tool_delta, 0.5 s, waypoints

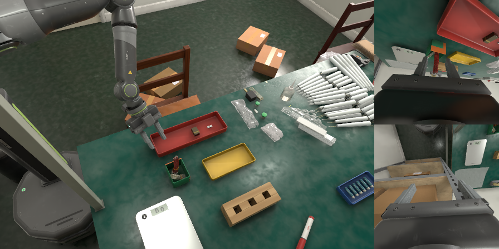R -369 277 -50, 0 100 0, 91 0 42, 110. L -87 727 422, 45 78 -44, 71 0 71, 45. Camera 857, 2 83 56, 100 -3 0

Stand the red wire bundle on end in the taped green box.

R499501500500500500500 L503500496500500500500
